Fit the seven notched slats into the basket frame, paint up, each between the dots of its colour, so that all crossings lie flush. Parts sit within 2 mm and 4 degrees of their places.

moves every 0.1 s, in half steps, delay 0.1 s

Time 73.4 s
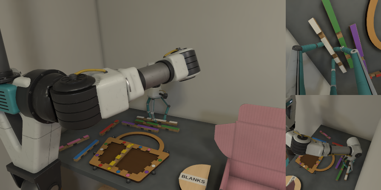C522 R511643511500600500401500488050t500456699i504503699m462522700e530545427

R498490497500498500500
R495476492500494500500
R488462481500480500500
R481452465500460500500
R472452447500438500500e525466468
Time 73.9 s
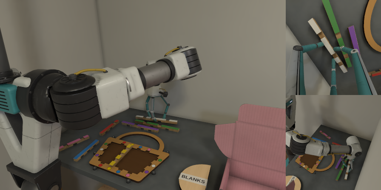C522 R510640510500600500402500482049t500456700i505503699m463522699e531543426

R464458431499418498500
R459466419499406498500
R456474414500398500500
R455478413498396501500
R454482411498394501500
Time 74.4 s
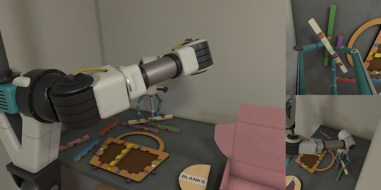C522 R503633495500600501429501429049t500456700i505503699m463522699e537537417

R454484411498394501500
R454488411500392500500e527492453
R454490411500392500500e525494454
R453492409500394500500e519492458
R453494409497394499500
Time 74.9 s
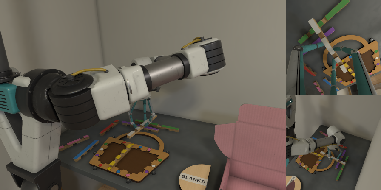C522 R494630477500600501498501400049t500456700i505503699m463522699e543535407

R454494411498394501500
R454498411498394501500
R454500411498394501500
R453500409500394500500e512500467
R454502411500394500500
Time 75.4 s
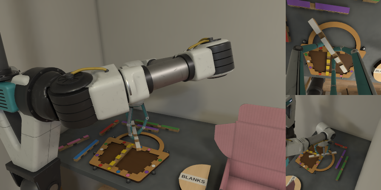C522 R485630458500600500567500426049t500456700i505503699m463522699e546535400

R455504413500396500500
R458508420500404500500
R464514431497416499500
R470520444497432499500e505508492
R478524462497452499500
